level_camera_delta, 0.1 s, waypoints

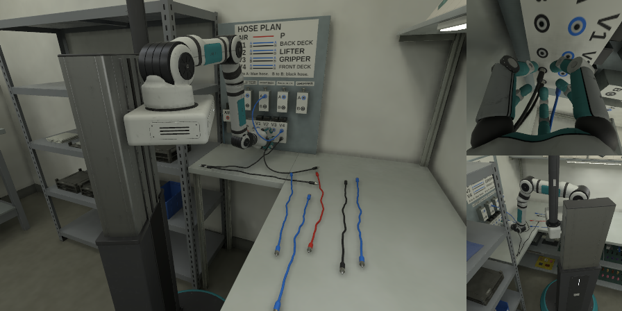R 182 428 1322, 63 20 75, 67 -62 -40, 42, tips 0 -30 146, 28 -9 146, 18 24 146, -17 22 144, -37 -2 144. Base. Camera 530, -1 37 93, 100 2 0

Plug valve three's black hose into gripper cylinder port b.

R497498502500500500502t500500500i501500500m500501500r498503502l507493503 B500500500
